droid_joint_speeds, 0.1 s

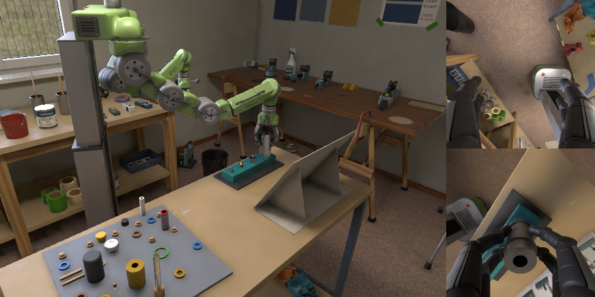R joints -9 47 3 59 127 139 159, 650 -102 121, 0 0 -100, 92 -39 0, 27, tips 19 -22 146, 18 22 146, -18 21 146, -18 -22 146. L joints 38 -41 94 65 106 164 158, 346 401 167, 0 0 -100, 0 -100 0, 126, tips 18 74 147, 18 -74 147, -18 -74 147, -18 74 147. Torso joints 741. Base. Camera 97 -1373 751, 24 87 -44, 97 -25 2

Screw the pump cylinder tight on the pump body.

[0.00, -0.01, 0.00, 0.00, 0.00, 0.00, -0.03, 0.77, 0.000, 0.000, 0.000, 0.000, 0.014, 0.002, 0.000, 0.013, 0.002, 0.000, -0.012, 0.001, 0.00, 0.00, 0.00, 0.00, 0.00, 0.00, 0.00, 0.00, 0.000, 0.000, 0.000, 0.000, 0.000, 0.000, 0.000, 0.000, 0.000, 0.000, 0.000, 0.000, 0.000, 0.000, 0.000, 0.00]
